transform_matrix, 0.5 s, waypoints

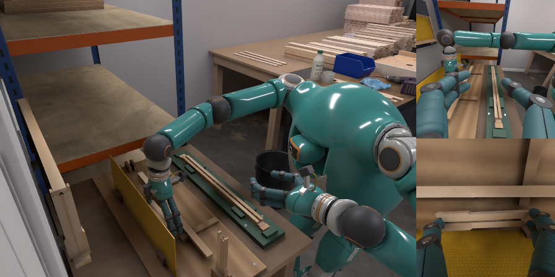R 635 -12 42, 3 1 -100, -27 96 0, 126, tips 0 -81 142, 12 81 142, -12 81 143. L 408 162 235, 25 -95 -17, -97 -25 0, 55, tips 0 37 145, 12 -35 146, -12 -35 146. Base. Camera 753 637 676, -33 -80 -50, -93 38 0
right matrix: -0.962 -0.273 0.030 0.635 -0.273 0.962 0.007 -0.012 -0.030 -0.002 -1.000 0.042; gripper: 0.126; thumb: 0.000 -0.081 0.142; index: 0.012 0.081 0.142; middle: -0.012 0.081 0.143
left matrix: 0.041 -0.967 0.251 0.408 -0.163 -0.255 -0.953 0.162 0.986 -0.002 -0.168 0.235; gripper: 0.055; thumb: 0.000 0.037 0.145; index: 0.012 -0.035 0.146; middle: -0.012 -0.035 0.146
base: 0.000 0.000 0.000

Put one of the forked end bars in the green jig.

right matrix: -0.962 -0.273 0.022 0.631 -0.272 0.961 0.037 -0.010 -0.031 0.029 -0.999 0.084; thumb: 0.000 -0.071 0.146; index: 0.012 0.074 0.145; middle: -0.012 0.072 0.146
left index: 0.012 -0.036 0.146; middle: -0.012 -0.036 0.146
